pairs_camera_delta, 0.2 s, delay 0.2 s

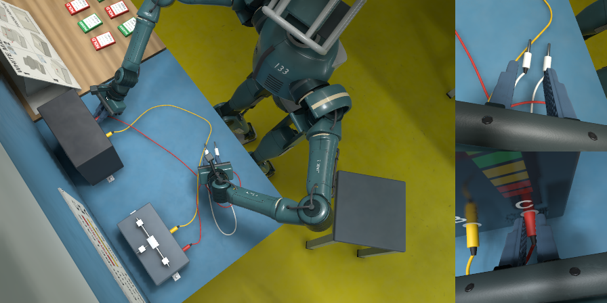R -472 -124 1445, -62 61 50, -60 -77 20, 12. L -59 29 1399, -19 -44 88, 98 -15 14, 32. Base. Camera 2227, 10 -31 -94

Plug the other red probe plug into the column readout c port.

R: position x=-1 y=+0 z=-2 rotation rx=-0.3 ry=-0.3 rz=+0.1 grip=-12 | L: position x=-1 y=-2 z=+3 rotation rx=+0.2 ry=-0.2 rz=+0.1 | base forward=+0 left=+0 turn_left=+0.0
